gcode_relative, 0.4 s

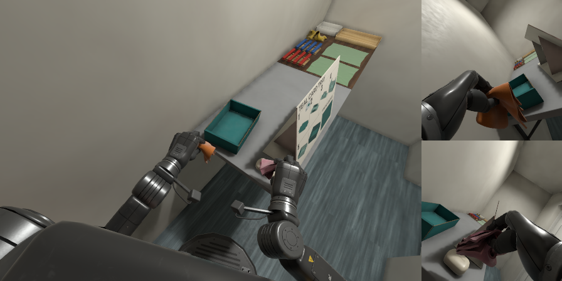R 369 -121 962, 74 -10 -67, 66 -9 75, 2, tips 12 40 123, 27 54 126, 3 59 127, -13 52 122, -27 51 109. L 391 139 962, 69 -16 -70, -69 15 -71, 3, tips 18 -36 125, 21 -55 127, 3 -53 126, -12 -47 121, -28 -49 110. Base. Head 14 52. Camera 68 22 1431, 59 15 -80, 24 -97 0

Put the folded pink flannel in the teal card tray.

T1 G91 G1 X0.1 Y-0.5 Z-0.1 A0.0 B0.0 C0.0 S0.0
T2 G91 G1 X0.1 Y-0.5 Z0.0 A0.0 B0.0 C0.0 S0.0
M100 (base) 19.8 40.5 0.1
